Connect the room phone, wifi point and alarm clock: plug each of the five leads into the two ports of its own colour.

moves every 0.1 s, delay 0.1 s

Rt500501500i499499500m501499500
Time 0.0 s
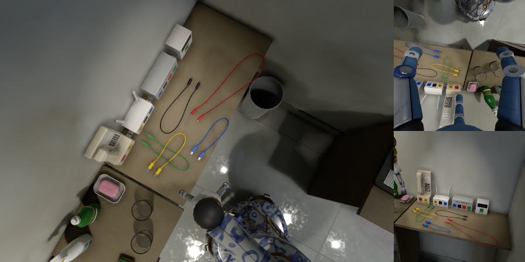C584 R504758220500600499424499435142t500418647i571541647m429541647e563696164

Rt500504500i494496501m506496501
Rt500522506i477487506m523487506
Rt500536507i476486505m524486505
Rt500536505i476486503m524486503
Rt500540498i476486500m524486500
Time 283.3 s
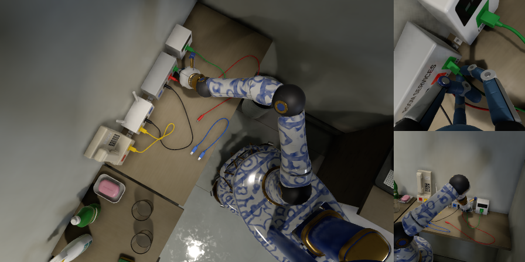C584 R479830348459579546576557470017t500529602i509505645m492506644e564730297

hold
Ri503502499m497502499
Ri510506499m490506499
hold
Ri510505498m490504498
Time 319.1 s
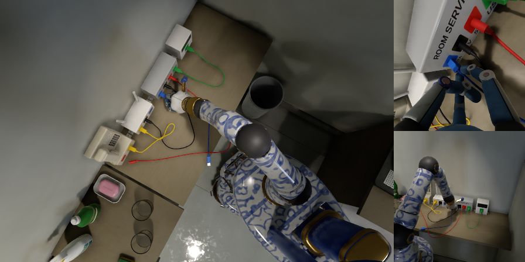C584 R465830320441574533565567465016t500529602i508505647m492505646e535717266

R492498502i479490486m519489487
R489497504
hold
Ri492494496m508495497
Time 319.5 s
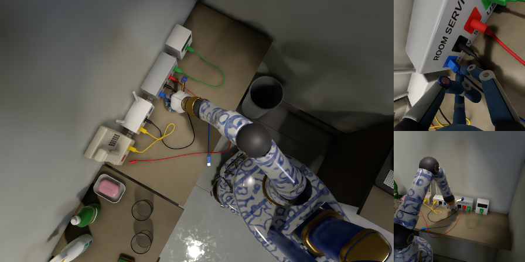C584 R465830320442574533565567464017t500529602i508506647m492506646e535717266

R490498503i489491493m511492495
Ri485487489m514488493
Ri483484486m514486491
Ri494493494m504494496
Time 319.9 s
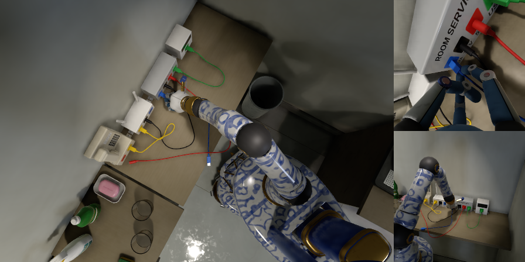C584 R464829320442574532565567464017t500529602i509507647m492506647e536717267

Ri502499497m491503499
Ri508504498m490505499
Ri511505499m489504499
Ri515504502m487505500
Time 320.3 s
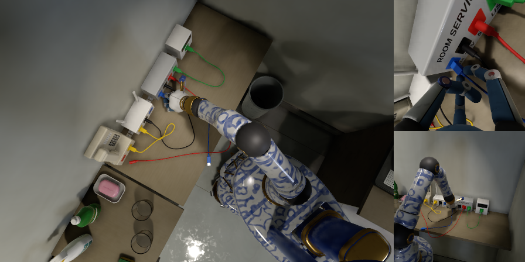C584 R463829321441574532565567465026t500529602i512512644m486509645e535718267

Ri516502505m496503502
Ri505499504m501500502
Ri497497501
Ri493497499m503498500
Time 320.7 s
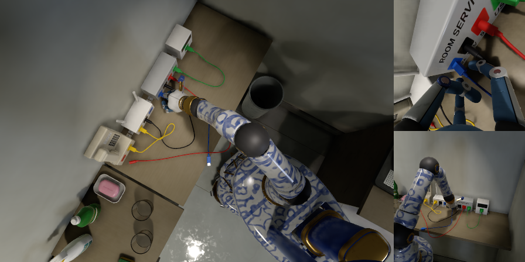C584 R462829321441574533565568465038t500529602i525514648m480512647e535718267

hold
Ri497498499m500499500
hold
hold
R502489497500497500500
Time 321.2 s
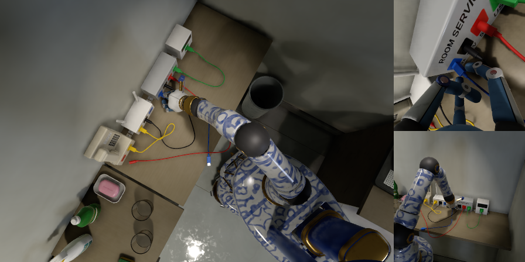C584 R462829321441574533565568465032t500529602i519511647m482511647e535718267

R506480493500493500500
R514482485500485500500
R520488476500476500500i499500499e550491528
R523492473500471501500e549495527
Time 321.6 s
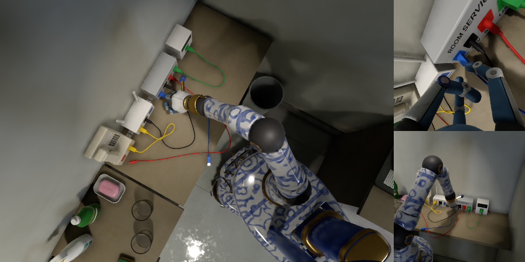C584 R466823316436574523570568476032t500529602i519510647m482511647e544714270

R525493471499469501500e534496515
R525497469499469500500
R525499469499469500500
R525500470498469500500
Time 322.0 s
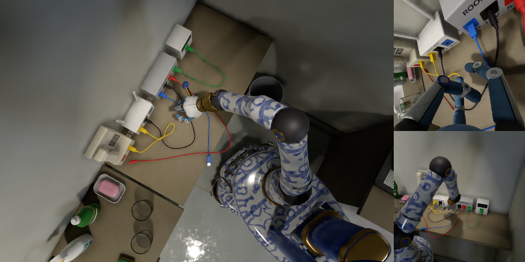C584 R476820303432573494572569509031t500529602i518510646m482511647e559711276

R526500470498469500500
R525501471499469500500
R524501470499469500500
R524501471498469499500
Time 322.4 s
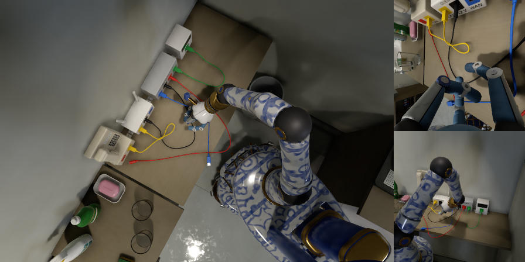C584 R487820289441572464561569539031t500529602i518510646m482511647e561711276

R523502471498470499500
R523503470499470500500
R523504470499469500500
R523507470499469500500
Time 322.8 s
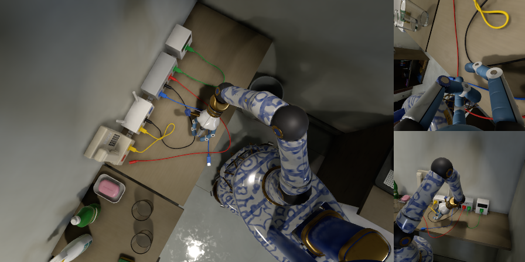C584 R497820276462572441538570561031t500529602i518510646m482511647e559712277

R522509470499469500500
R522511470498469499500
R521511472499471499500
R513507483499482499500
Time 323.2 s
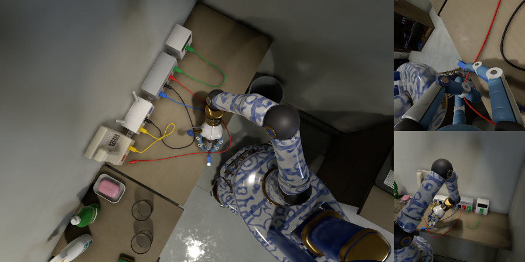C584 R508825263492571430507570571031t500529602i518510646m482511647e555715279

R505502494
R501500499500499500500
hold
hold
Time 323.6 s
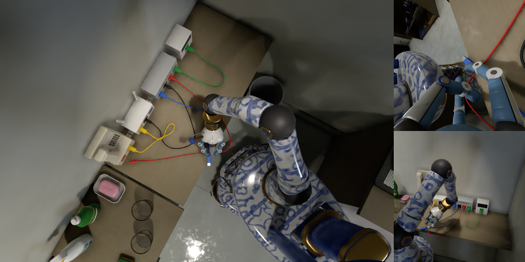C584 R511826260500571429500571571031t500529602i518510646m482511647e552716278

Ri503502501m497502500
hold
hold
Ri502501500
hold
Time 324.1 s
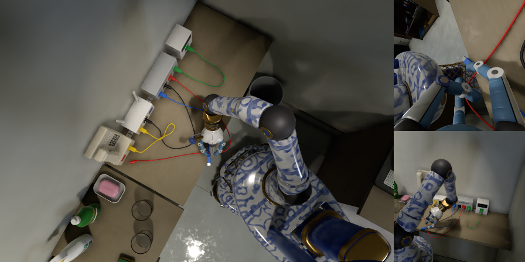C584 R511826259500571429500571571035t500529602i520512647m479512647e552716278

hold
hold
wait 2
R496509493501498500500
R493518487503496500500
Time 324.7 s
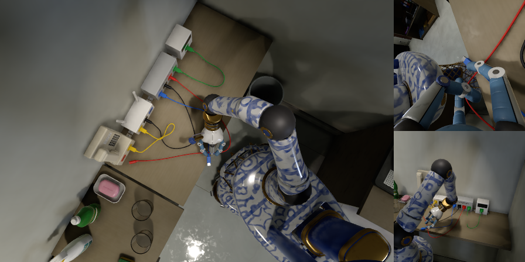C584 R510826259500571430500570571036t500529602i521513647m479512647e552716278

R494520490503496500500
R498517495
R500514498
R500510499
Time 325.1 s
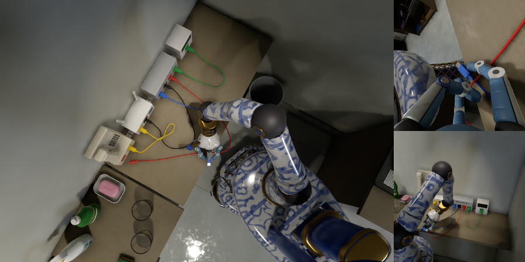C584 R509834255503573432497569573036t500529602i522513647m479512647e547720280

R500505500
Ri501503501
Ri502507503
Ri502511503
Ri500508503m508495500
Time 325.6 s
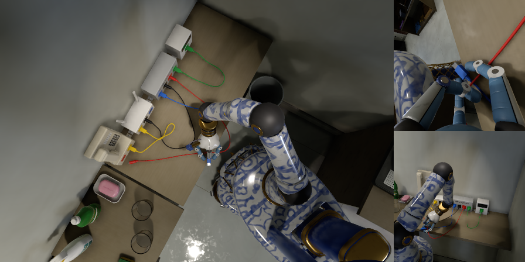C584 R508836255503573432497568573035t500529602i521509646m479512647e546721281

Ri493500501m515491496
Ri484495497m516491495
Ri483496496m516491493
Ri480497494m517491492
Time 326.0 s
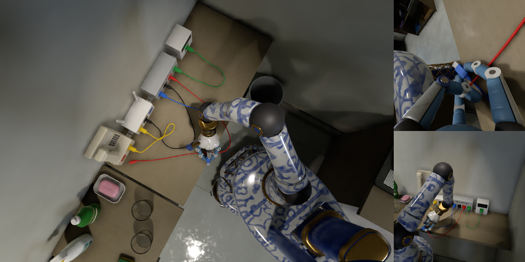C584 R508836255503573432496568573024t500529602i517507647m489506645e546721281

Ri480498493m518493491
Rm518496491
R500500500m518500492
Ri482498492m518501492
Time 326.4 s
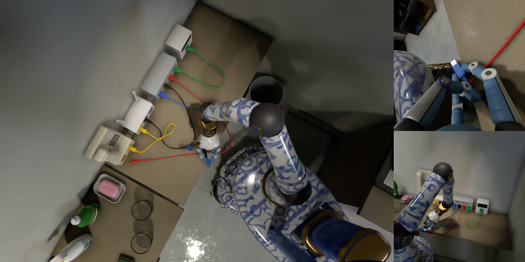C584 R508836255503573432497568573021t500529602i514505648m488500645e546721281

Ri482497492
Rm518501493
hold
hold
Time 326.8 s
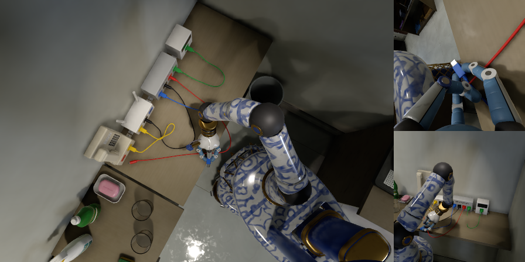C584 R508836255503573432497568573021t500529602i514505648m488500646e546721281

Ri491498498m511500495
Ri480492489m519498490
hold
Rm518499490
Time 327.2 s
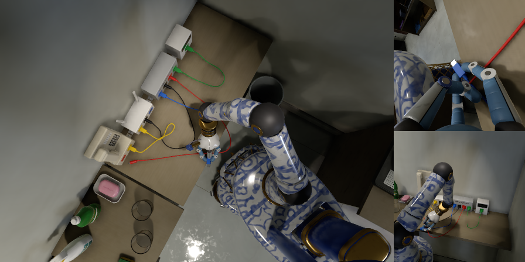C584 R508836255503573432497568573022t500529602i515505648m488500646e546721281

Ri480496490
hold
hold
hold
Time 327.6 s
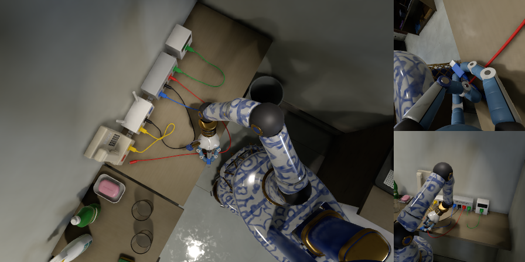C584 R508836255503573432497568573021t500529602i515503647m488500645e546721281

hold
hold
hold
R500488501
R500476502499503500500
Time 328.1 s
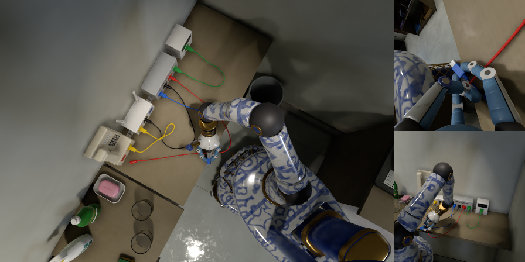C584 R508836255503573432497568573021t500529602i515503647m488500645e546721281

R500469506498510501500
R499465511496517502500
R497464515495522502500
R496465517494525503500
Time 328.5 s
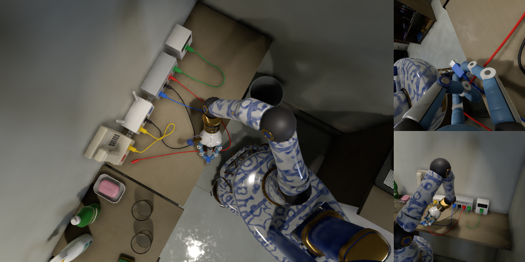C584 R508824258492571430506570571021t500529602i515502647m488500645e554713276

R494471519495527503500
R491478521497528503500
R487484523498529503500
R485489524499529503500
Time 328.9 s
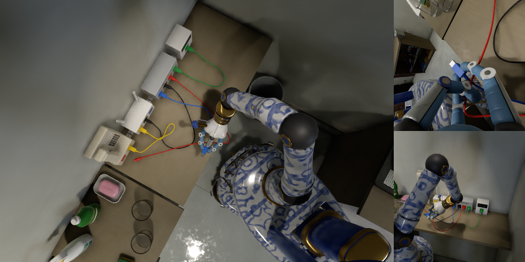C584 R504811267462566435529575560021t500529602i515502647m488500645e564706271

R483493525500530503500
R482495524501530503500
R479498522502530502500
R477501521502531501500
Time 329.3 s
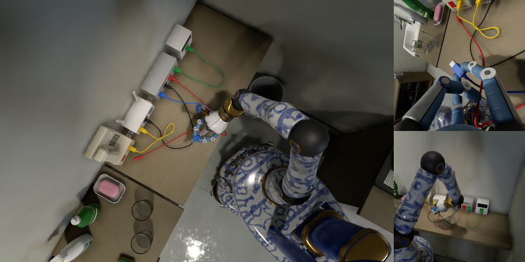C584 R496807278435564458549577541021t500529602i515502647m488500645e569703266

R474505519503531500500
R471509517504531499500
R470512515504530497500
R471514513503528496500e470503488
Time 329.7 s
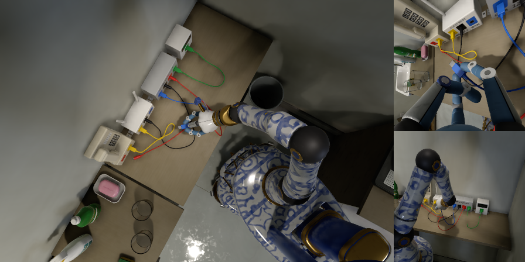C584 R484809288424564494563576518021t500529602i515502647m488500645e567701262

R474515509502524496500e458504478
R477514507502520496500e454505470
R479512507502518497500e454507466
R478515507502518497500e452513465
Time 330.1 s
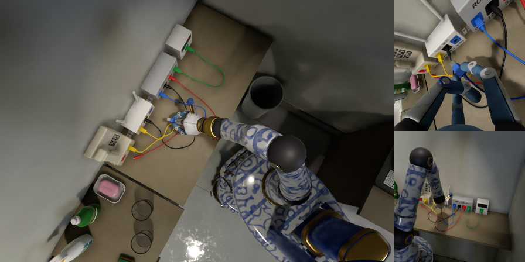C584 R473816293431569522570572495021t500529602i515502647m488500645e552703255

R474522507502519496500e446521462
R473526507501517496500e447527464
R475523507501511498500e457528473
R483516505502505499500e472521483
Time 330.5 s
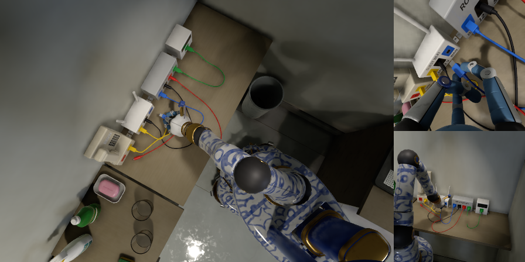C584 R464825297443572539570568477021t500529602i515502647m488500645e531711241

R492507502e486510491
Re495503495
hold
hold
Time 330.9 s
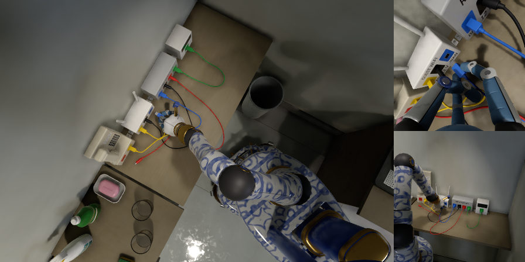C584 R459829299445572543569568475021t500529602i515502647m488500645e523716237

hold
hold
hold
hold
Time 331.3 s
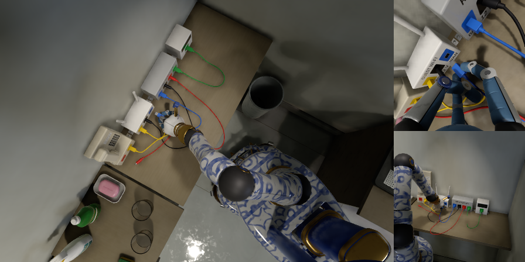C584 R459829299445572543569568475021t500529602i515502647m488500645e523717237

hold
R494501503500500499500
R488503507501500497500e491509496
R488502507e490509495
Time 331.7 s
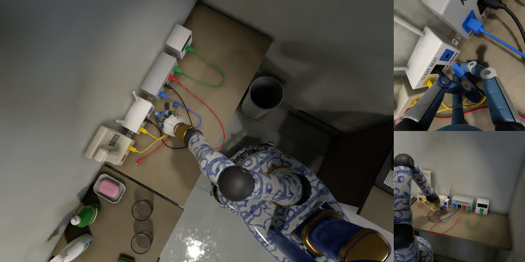C584 R458829299445572543570567475021t500529602i515502647m488500645e523717237

R491500504e494506498
R493499504e496504500
R494500504e497504500
hold
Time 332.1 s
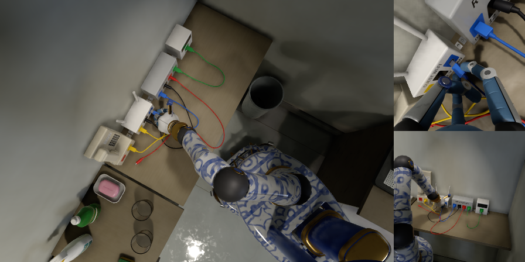C584 R454830302447573543571566476021t500529602i515503647m488500645e520720236

R498499501
hold
hold
R495498502500500501500
R492498504499500501500
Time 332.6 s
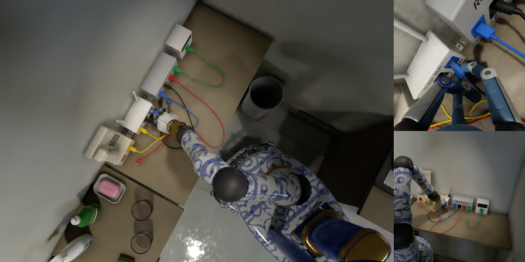C584 R453830302447573543571566476021t500529602i514504647m488501645e519721236

R493499504
R495499502e498502499
hold
hold
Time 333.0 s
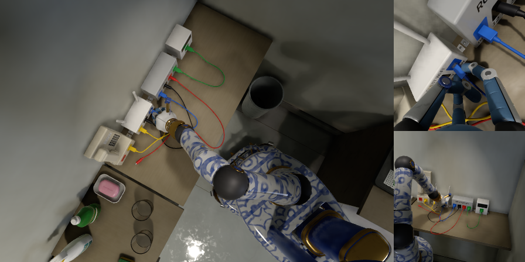C584 R452829303447573543571566475022t500529602i514505647m488503646e519721237

hold
Ri506503500m490506499
Ri509505500
Ri511506500m490505499
